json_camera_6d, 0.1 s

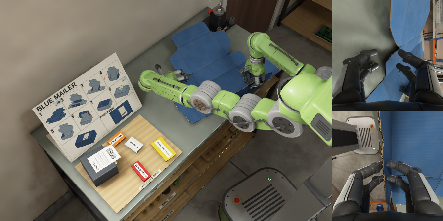R 416 -128 1619, 9 65 75, -55 -59 58, 0, tips 19 -9 143, 18 4 141, -18 4 140, -18 -9 143. L 67 -148 1656, 57 -8 82, 69 -50 -52, 44, tips 18 30 147, 18 -30 147, -18 -30 147, -18 29 146. Base. Camera 1338, 0 -55 -83
{"right": {"position": [0.416, -0.128, 1.619], "rotation": [-0.828, 0.468, -0.310, -0.554, -0.594, 0.583], "gripper": 0.000, "thumb": [0.019, -0.009, 0.143], "index": [0.018, 0.004, 0.141], "middle": [-0.018, 0.004, 0.140], "ring": [-0.018, -0.009, 0.143]}, "left": {"position": [0.067, -0.148, 1.656], "rotation": [-0.453, -0.861, 0.230, 0.688, -0.502, -0.524], "gripper": 0.044, "thumb": [0.018, 0.030, 0.147], "index": [0.018, -0.030, 0.147], "middle": [-0.018, -0.030, 0.147], "ring": [-0.018, 0.029, 0.146]}, "base": [0.000, 0.000, 0.000]}

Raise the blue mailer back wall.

{"right": {"position": [0.416, -0.128, 1.619], "rotation": [-0.829, 0.467, -0.309, -0.552, -0.593, 0.586], "gripper": 0.000, "thumb": [0.019, 0.003, 0.136], "index": [0.018, -0.007, 0.135], "middle": [-0.018, -0.011, 0.131], "ring": [-0.018, 0.011, 0.131]}, "left": {"position": [0.087, -0.159, 1.663], "rotation": [-0.461, -0.856, 0.236, 0.686, -0.512, -0.517], "gripper": 0.045, "thumb": [0.018, 0.030, 0.147], "index": [0.018, -0.030, 0.147], "middle": [-0.018, -0.030, 0.147], "ring": [-0.018, 0.029, 0.146]}, "base": [0.000, 0.000, 0.000]}
